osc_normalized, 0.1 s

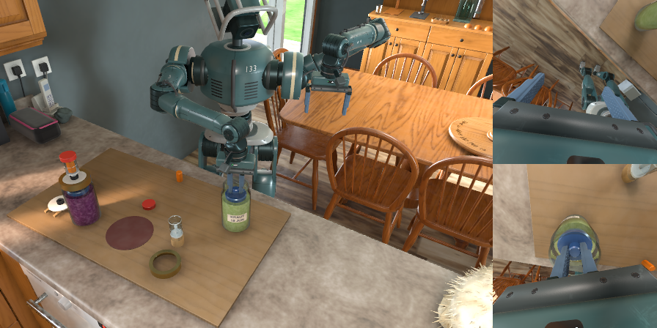R 523 59 162, 1 0 -100, -2 -100 0, 21. L 300 323 340, 0 0 -100, 0 -100 0, 110. Base. Camera 1421 175 901, -81 -8 -58, -11 99 2

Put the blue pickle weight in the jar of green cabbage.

[-0.004, -0.002, 0.009, 0.000, -0.003, 0.013, 0.38, 0.000, 0.000, 0.000, 0.000, 0.000, 0.000, -1.00, 0.000, 0.000, 0.000]
